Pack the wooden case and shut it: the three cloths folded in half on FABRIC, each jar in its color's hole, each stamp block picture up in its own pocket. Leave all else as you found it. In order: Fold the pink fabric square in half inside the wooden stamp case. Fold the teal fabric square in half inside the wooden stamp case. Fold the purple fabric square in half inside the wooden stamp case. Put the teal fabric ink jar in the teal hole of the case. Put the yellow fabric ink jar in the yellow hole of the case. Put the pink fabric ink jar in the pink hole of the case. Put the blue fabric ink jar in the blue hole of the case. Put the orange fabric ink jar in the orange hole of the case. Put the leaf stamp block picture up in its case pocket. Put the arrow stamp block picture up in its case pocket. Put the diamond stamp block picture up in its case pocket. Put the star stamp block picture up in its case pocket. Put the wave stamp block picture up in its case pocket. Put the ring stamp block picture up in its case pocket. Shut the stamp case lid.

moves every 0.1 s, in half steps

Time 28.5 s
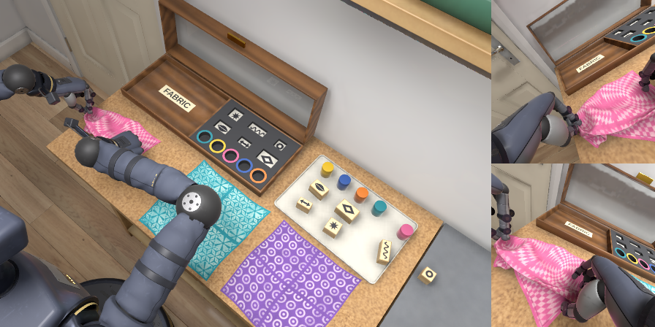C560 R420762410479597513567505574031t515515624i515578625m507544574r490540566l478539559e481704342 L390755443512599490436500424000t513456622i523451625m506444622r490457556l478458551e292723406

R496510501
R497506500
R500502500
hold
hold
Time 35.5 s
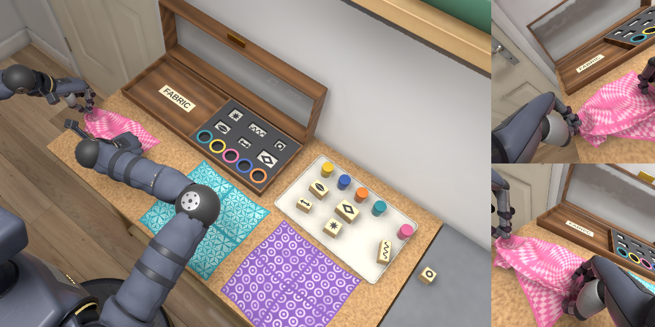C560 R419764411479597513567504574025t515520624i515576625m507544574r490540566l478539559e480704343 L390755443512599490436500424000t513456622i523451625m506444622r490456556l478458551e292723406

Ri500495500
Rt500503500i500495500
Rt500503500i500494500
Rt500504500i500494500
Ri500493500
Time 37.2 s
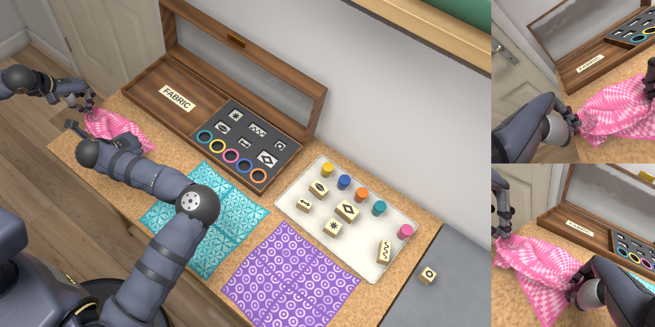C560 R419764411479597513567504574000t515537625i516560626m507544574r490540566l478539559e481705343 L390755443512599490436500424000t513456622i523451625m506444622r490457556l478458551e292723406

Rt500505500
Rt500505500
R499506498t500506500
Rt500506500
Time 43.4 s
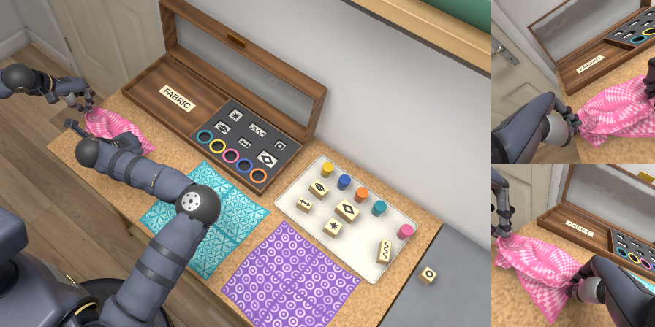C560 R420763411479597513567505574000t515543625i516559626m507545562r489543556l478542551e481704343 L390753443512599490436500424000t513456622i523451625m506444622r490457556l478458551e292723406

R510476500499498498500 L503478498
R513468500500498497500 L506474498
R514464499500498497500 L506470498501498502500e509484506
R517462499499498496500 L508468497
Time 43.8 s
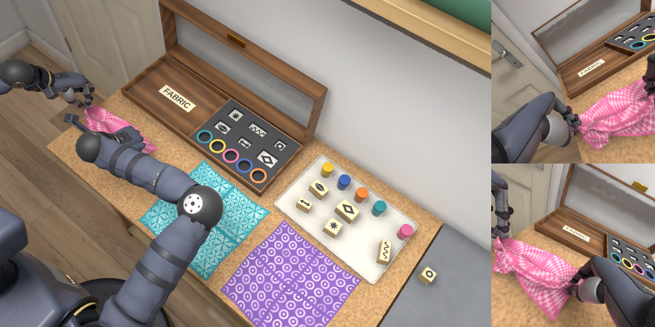C560 R422756411481597512566504575000t515543625i516559626m507545562r489543556l478542551e482701341 L391748443511599491436500423000t513456622i523451625m506444622r490456556l478458551e294721407

R520462500 L508466497
R521462501500500497500 L512468499
R524464502500498497500 L514468499
R527464502499498496500 L517470499
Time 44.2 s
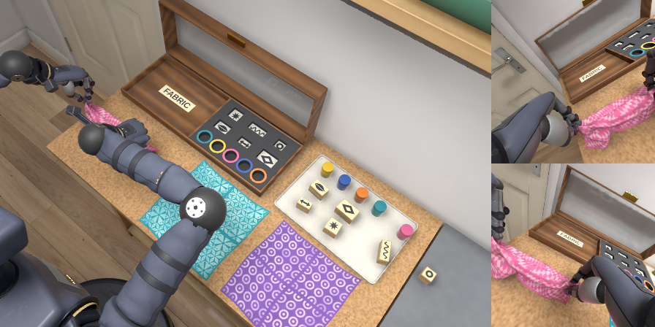C560 R428748411483598512565502576000t515543625i516559626m507545562r489543556l478542551e484697338 L393741442511599491436500423000t513456622i523451625m506444622r490457556l478458551e297718409

R528466501 L520470500
R528468501499500498500 L521470501
R531468501499498498500 L521472501
R528472501 L521474501
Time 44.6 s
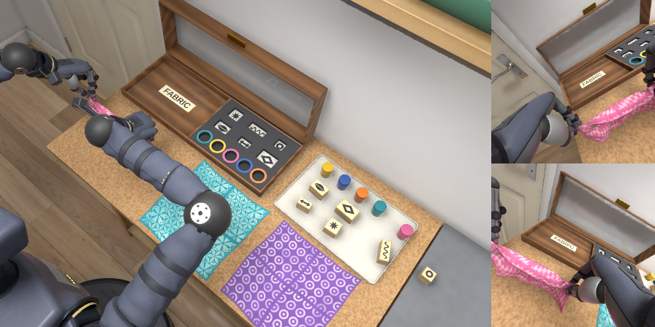C560 R434741411484598511564502577000t515543625i516559626m507545562r489543556l478542551e487695334 L398735443511599491436500423000t513456622i523451625m506444622r490456556l478458551e302715411

R526474501500500497500 L518476501
R523478500500500497500 L517480499
R518480501 L513482500
R514486502499500498500 L510486500
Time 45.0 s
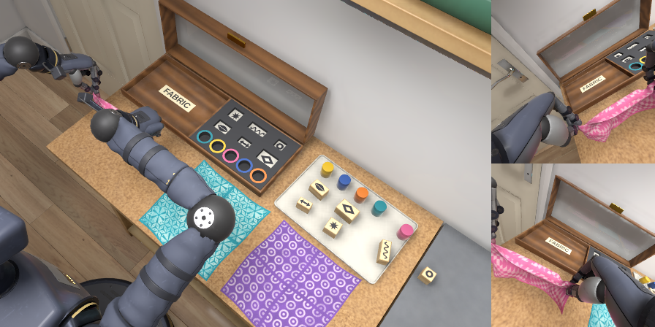C560 R438737412486598511564501577000t515543625i516559626m507545562r489543556l478542551e488693331 L401730443511599491436500423000t513456622i523451625m506444622r490457556l478458551e306713413

R510490500 L507490500
hold
R503498500
L500500500
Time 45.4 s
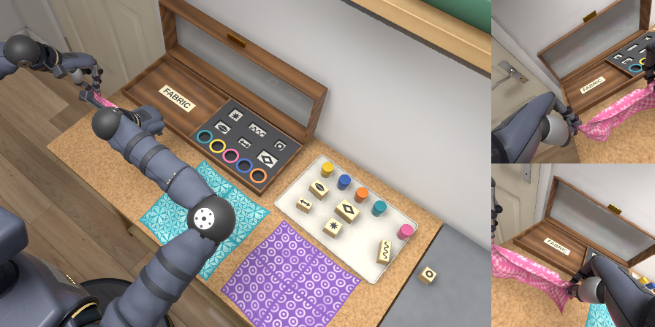C560 R439736412486598511564501577000t515543625i516559626m507545562r489543556l478542551e489693331 L402730443511599491436500423000t513456622i523451625m506444622r490456556l478458551e307713414

hold
hold
hold
hold
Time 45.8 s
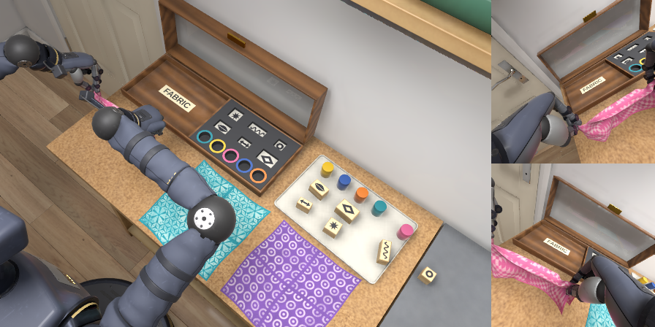C560 R439736412486598511564501577000t515543625i516559626m507545562r489543556l478542551e489693331 L402730443511599491436500423000t513456622i523451625m506444622r490457556l478458551e307713414

hold
hold
hold
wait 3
R504500505 L504500505
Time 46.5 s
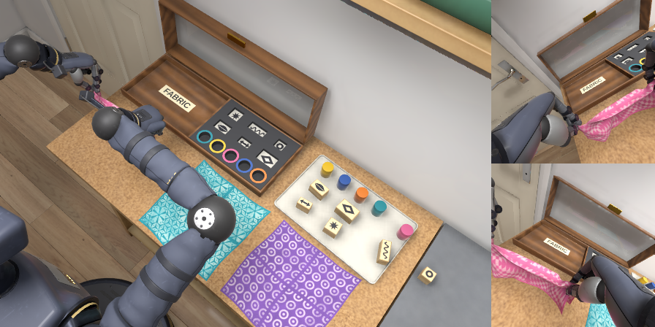C560 R439736412486598511564501577000t515543625i516559626m507545562r489543556l478542551e489693331 L402730443511599491436500423000t513456622i523451625m506444622r490456556l478458551e307713414

R507502510 L508502511
R512504516 L515504516
R516504518 L517504519501500502500
R520504523 L519504525
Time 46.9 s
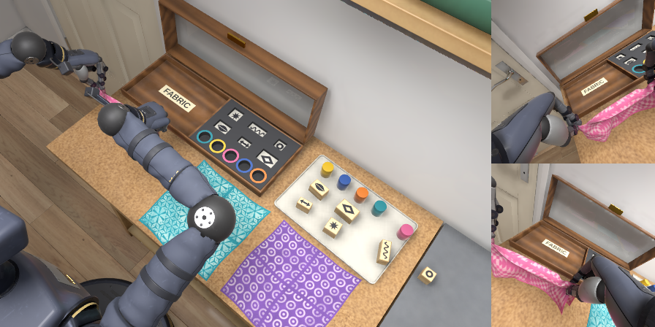C560 R442737415486598510564501577000t515543625i516559626m507545562r489543556l478542551e489694332 L405730447511599491436500423000t513456622i523451625m506444622r490456556l478458551e310712415

R523506527500500497500 L523506530e524492509
R527508535 L528508537e527492509
R529510538 L532510539
R531512537 L533512540
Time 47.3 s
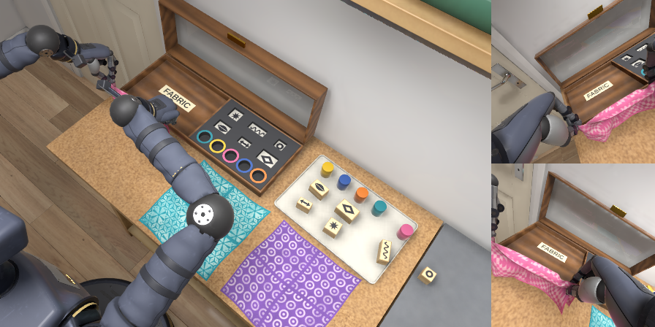C560 R447738422487599510564500577000t515543625i516559626m507545562r489543556l478542551e488696334 L410732453511599491436500423000t513456622i523451625m506444622r490457556l478458551e316711417

R529512535 L533514540501500502500t505485494i496514494m500503499
R528512534499500498500 L531516537
R527514532 L529516535t504487494i496513494m500502499
R523516530500500497500 L528520534t504488495i495510496
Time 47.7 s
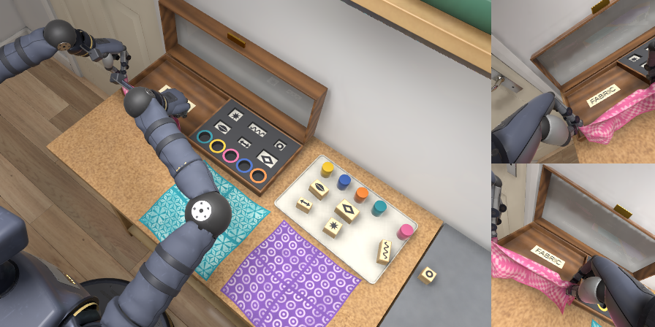C560 R454741430488599509564501577000t515543625i516559626m507545562r489543556l478542551e486699337 L417736463510599491436499423000t513456622i525455624m506444623r490457556l478458551e325712420

R523518527500500497500 L527520532
R522518526 L526522531
R521518524499500498500 L525522529i495508496
R518520524 L523524527e525500503
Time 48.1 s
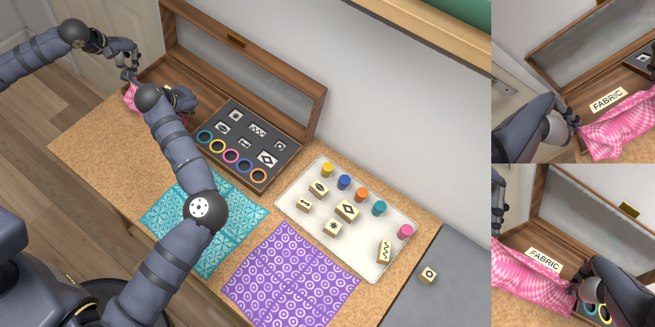C560 R458745435489599509564500577000t515543625i516559626m507545562r489543556l478542551e485702339 L422740469510599491436499423000t512455622i525454624m506444623r490457556l478458551e331714422

R518520524 L523524527e528502504
R520518523500500497500 L523522527
R520518523 L522524526
R519518521499500498500 L521522524
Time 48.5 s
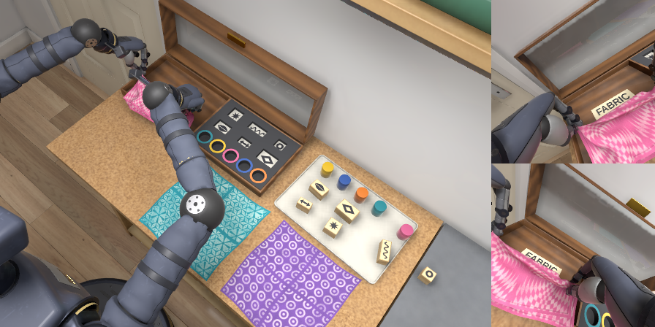C560 R462750441490599508564500577000t515543625i516559626m507545562r489543556l478542551e483706342 L428746475510599491436499423000t512455621i525454624m506444623r490457556l478458551e338715422

R519518521 L519524525
R517518519 L521524524
R517518519 L520522523
R517516519 L519522521
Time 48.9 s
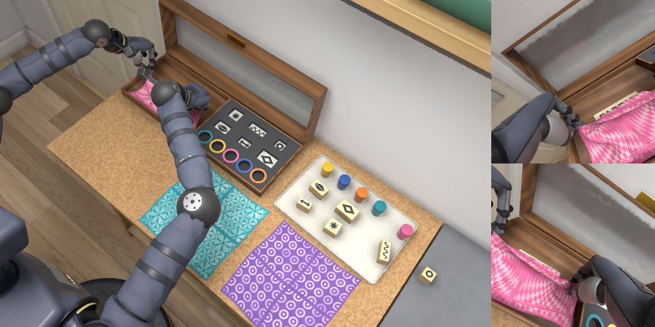C560 R466754445490599508564500577000t515543625i516559626m507545562r489543556l478542551e481709344 L432751480510599491436499423000t512455621i525454624m506444623r490457556l478458551e344717423

R516514521499500498500 L519522521
R515516519 L517524522
R515516519 L516524521
R516516518 L517522519
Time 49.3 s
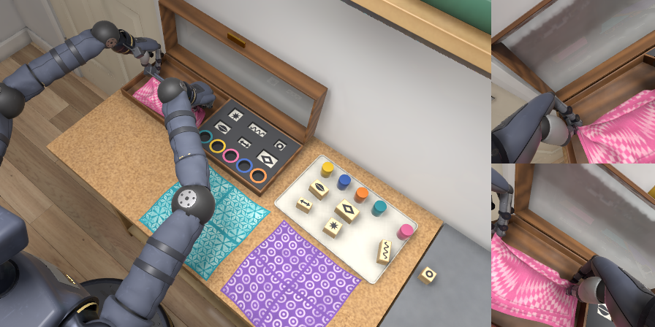C560 R470757449491599507564501577000t515543625i516559626m507545562r489543556l478542551e477712347 L436756485510599491436499423000t512455621i525454624m506444623r490457556l478458551e351720423

R516514518502500499500e488526514 L517520519
R515514516 L516520518
R514514515 L514518515
R510510510499500498500 L510514513
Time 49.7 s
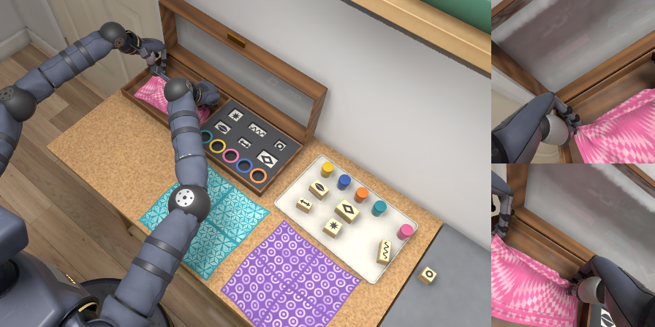C560 R473760453491599507564500577000t515543625i516559626m507545562r489543556l478542551e474716350 L439760488510599491436499423000t512455621i525454624m506444623r490457556l478458551e358722422

R506506508 L508508507
L502504503
hold
hold
hold
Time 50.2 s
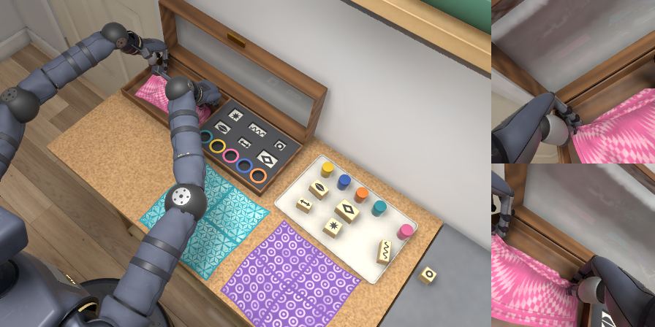C560 R473760453492599507564500577000t515543625i516559626m507545562r489543556l478542551e473717351 L439761489510599491436500423000t512455621i525454624m506444623r490457556l478458551e360722422

Rt501515495i503486495m500500501r500500501 Lt505492496i496506497m500501499r500501501l500501501
Rt500499499i501497498m500498503l501498502 Lt504504500i499495501m500495501r500502503l501502503
Rt500482500i500510500m499499506r500498505l501498506 Lt503518502i501483501m500488502r500501505l501502506
Rt499477499i499515500m499499506r500497508l501498508 Lt504523504i501479502m501486503r500502506
Rt499477498i498516500m500500505 Lt503522503i500480500r500501504l500501503
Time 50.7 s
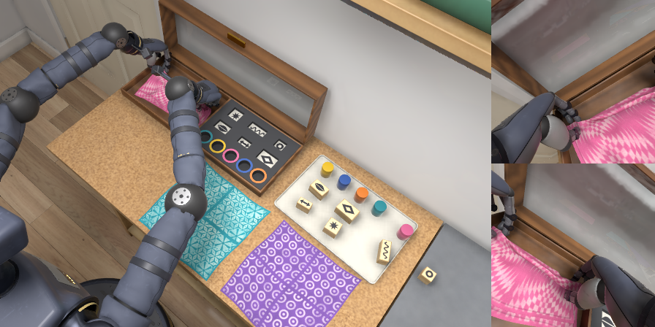C560 R473761453492599507564500577010t515531625i516567626m506544568r490541561l479539556e473717351 L439761489510599491436500423017t515468623i525440626m506433625r490458561l479460556e360722422

Rt499488499i499508500m500500502r500499505 Lt501510501r500500502l500500502
Rt500496500i500502500m500500502 Lt500503500i499495499m500499500r500500502l500500502
Rm500500504 Lr500500502
Lr500500502l500500502
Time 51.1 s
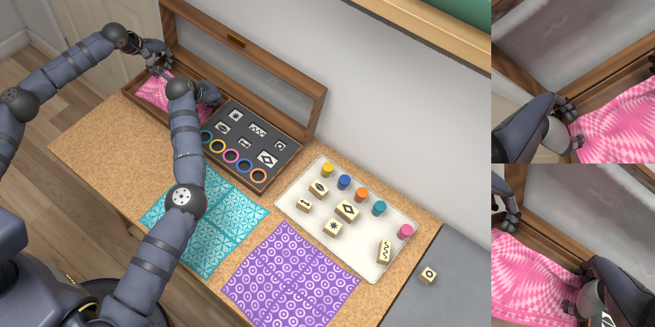C560 R473761453492599507564500577025t515519624i515575626m506544571r490540566l479539559e473717351 L439761489510599491436500423035t515478624i524428625m507429625r490459564l478460558e360722422

Rm500500503 Lt500499500r500500502
Ll501500501
Lr500501501
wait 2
R504496505503500498500 L503492500
R509492508505502496500 L503484500
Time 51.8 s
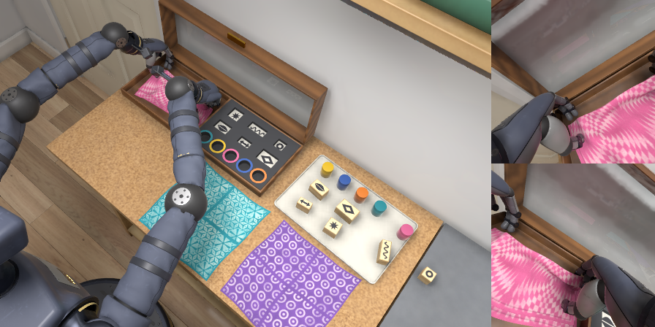C560 R473760454492599507564500577025t515519625i515575626m506544574r490540566l479539559e473717351 L439761489510599491436500423034t515478624i524428625m507429625r490460566l479460560e360722422

R513486513506502495500 L503476500499502498500
R514480515508502494500 L500470500
R509466508 L499462498
R503454500503500498500 L498456494
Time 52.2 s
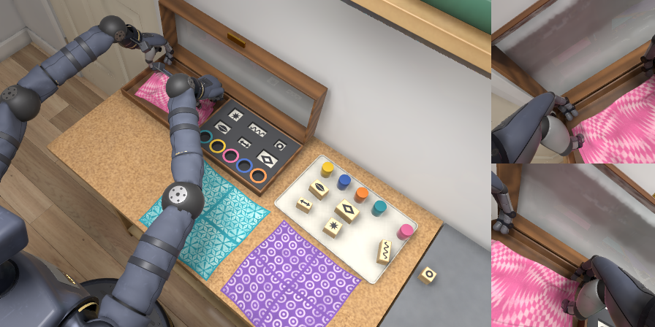C560 R476756457496599512565494576025t515519625i515575626m506544574r490540566l479539559e471716351 L440754489511599491435500424034t515478624i524428625m507429625r490460566l479460560e362719421

R500444490 L495454486
R496446478500500500500 L491454479e472474499
R489450463498500504500 L486456465e454474502
R483458448498500507500 L482460451e442478504
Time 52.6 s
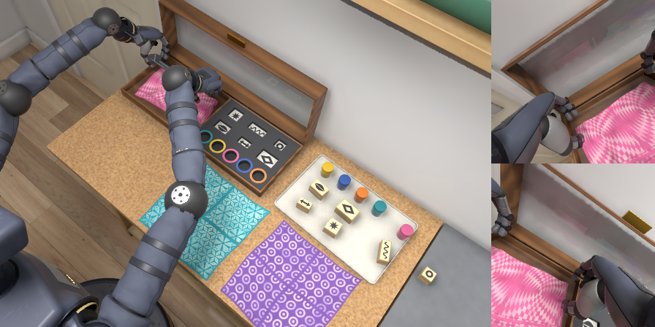C560 R475746454496599512565493576025t515519625i515575626m506544574r490540566l479539559e475709348 L439746486511599491435500424034t515478624i524428625m507429625r490460566l479460560e356714422

R482464443498500507500 L481466449500500500500
R486468448496498505500 L483468455
R486476458496498505500 L488474464
R490480467496500505500 L490480470
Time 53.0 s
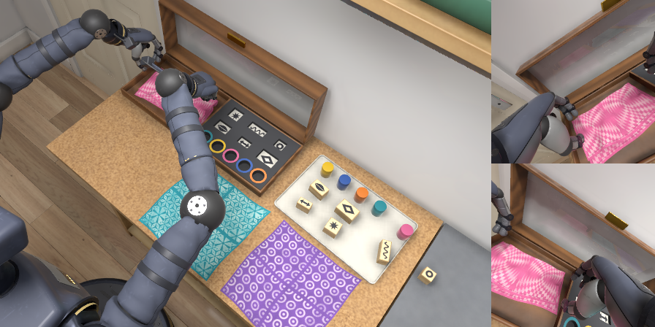C560 R471738442492599511564497577025t515519625i515575626m506544574r490540566l479539559e484704341 L435738475511599492436500424034t515478624i524428625m507429625r490460566l479460560e346711422

R492486476498500504500 L491486479
R495490484 L495488486
R497496490498500501500 L497494492
hold
